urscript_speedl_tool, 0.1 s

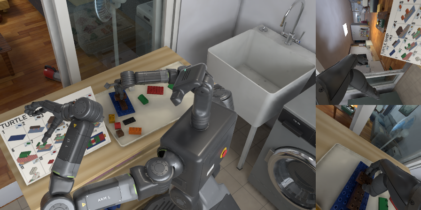R -164 1151 1192, 0 100 0, -41 0 91, 25, tips 15 25 124, 23 65 125, 5 65 125, -10 43 56, -22 42 51. L -372 789 654, -71 63 -33, 52 15 -84, 96, tips 15 12 123, 21 -106 124, 4 -106 125, -13 -107 122, -28 -104 102. Base. Camera 1201, 3 72 70, 100 -4 0

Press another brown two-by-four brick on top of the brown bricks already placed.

speedl(in_tool([-0.003, -0.001, -0.019, 0.00, 0.00, 0.00]), a=5) # right
rq_move(227) # right
set_thumb([-0.010, -0.037, 0.025]) # right
set_index([0.000, 0.013, 0.008]) # right
set_middle([0.008, 0.027, 0.022]) # right
set_ring([0.000, 0.000, 0.000]) # right
set_little([0.000, 0.000, 0.000]) # right
speedl(in_tool([0.000, 0.000, 0.000, 0.00, 0.00, 0.00]), a=5) # left
rq_move(0) # left
set_thumb([0.000, 0.000, 0.000]) # left
set_index([0.000, 0.000, 0.000]) # left
set_middle([0.000, 0.000, 0.000]) # left
set_ring([0.000, 0.000, 0.000]) # left
set_little([0.000, 0.000, 0.000]) # left
set_base([0.000, 0.000, 0.00])
